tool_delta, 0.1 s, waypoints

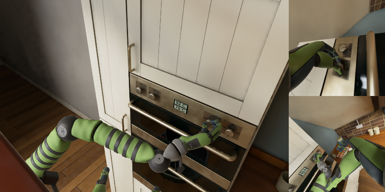R -33 474 288, 40 43 81, 90 0 -44, 118, tips 15 -28 141, 23 110 144, 6 110 144. L 258 572 594, 52 7 85, -72 58 39, 24, tips 16 -21 147, 25 -60 143, 6 -61 143. Camera 2107, 1 59 81, 100 -1 0

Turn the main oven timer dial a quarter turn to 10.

R500500501 L500500501502494546486t505459495i496520491m499509496
